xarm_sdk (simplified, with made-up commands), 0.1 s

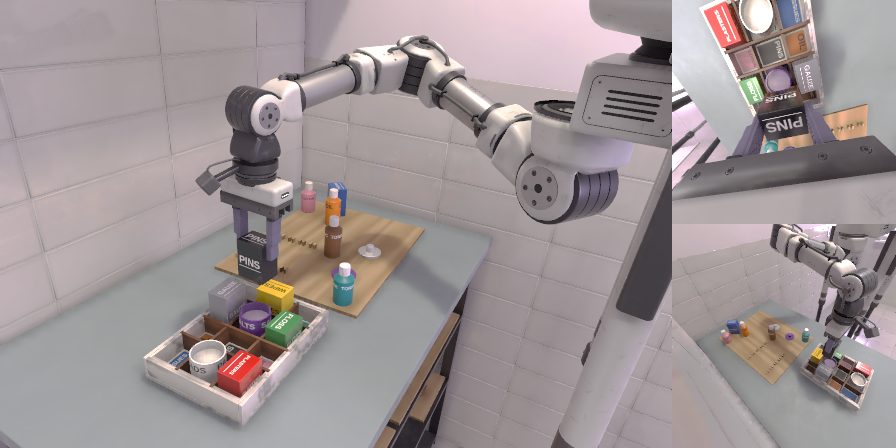R 632 233 183, 0 0 -100, 100 9 0, 53. Base. Camera 140 711 562, 52 -74 -44, -80 -60 6
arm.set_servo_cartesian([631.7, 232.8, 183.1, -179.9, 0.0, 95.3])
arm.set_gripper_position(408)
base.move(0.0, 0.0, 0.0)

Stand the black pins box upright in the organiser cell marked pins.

arm.set_servo_cartesian([619.0, 279.6, 165.1, -179.9, 0.0, 97.3])
arm.set_gripper_position(332)
base.move(-0.2, 0.1, 0.0)
